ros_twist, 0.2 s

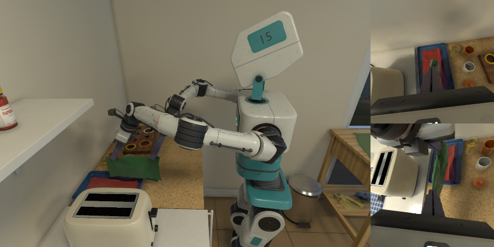R 505 187 194, 37 40 -84, 12 -92 -38, 2. L 678 214 196, 50 6 -86, 13 -99 0, 2. Base. Camera 222 891 729, 17 -88 -45, -98 -18 -3

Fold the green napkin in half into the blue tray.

right_twist: {linear: {x: 0.114, y: 0.072, z: -0.008}, angular: {x: 0.24, y: -0.02, z: -0.04}}
right_gripper: {position: 0.000}
left_twist: {linear: {x: 0.110, y: 0.075, z: -0.003}, angular: {x: 0.03, y: -0.12, z: -0.01}}
left_gripper: {position: 0.000}
cmd_vel: {linear: {x: 0.000, y: 0.000}, angular: {z: 0.00}}
